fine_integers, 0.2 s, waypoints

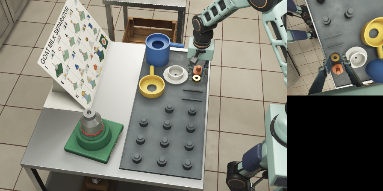R 349 -297 928, 0 0 -100, 100 0 0, 31. Base. Camera 391 713 2028, 11 -62 -78, -99 -16 -2
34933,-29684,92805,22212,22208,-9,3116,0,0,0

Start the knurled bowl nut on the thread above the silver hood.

38412,-26628,94926,20776,23607,-58,2549,-17,-11,-1
